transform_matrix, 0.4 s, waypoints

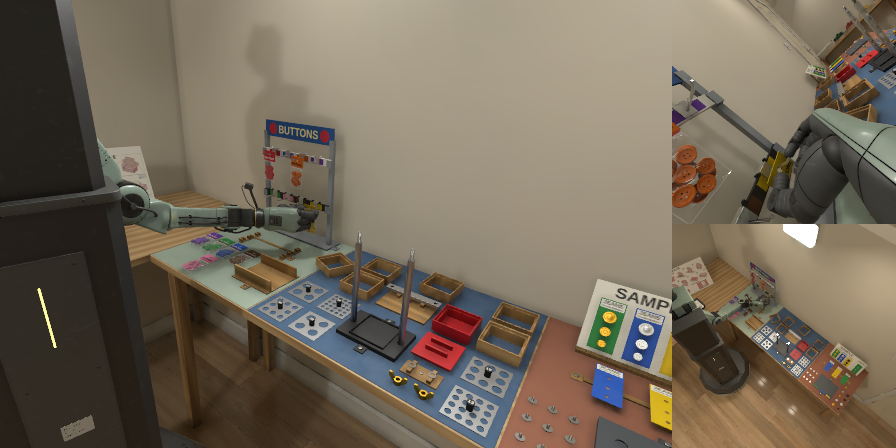R 142 -726 135, 19 -98 -9, -98 -19 0, 14, tips 22 33 128, 23 80 130, 8 53 89, -13 48 80. Base. Camera -827 -32 552, 72 -60 -36, -63 -78 4
matrix: 0.018 -0.981 0.194 0.142 -0.085 -0.194 -0.977 -0.726 0.996 0.001 -0.087 0.135; gripper: 0.014; thumb: 0.022 0.033 0.128; index: 0.023 0.080 0.130; middle: 0.008 0.053 0.089; ring: -0.013 0.048 0.080
base: 0.000 0.000 0.000

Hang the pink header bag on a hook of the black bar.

matrix: 0.068 -0.979 0.190 0.158 -0.310 -0.202 -0.929 -0.568 0.948 0.004 -0.317 0.125; gripper: 0.033; thumb: 0.021 0.020 0.133; index: 0.021 0.092 0.135; middle: 0.008 0.053 0.090; ring: -0.014 0.048 0.080
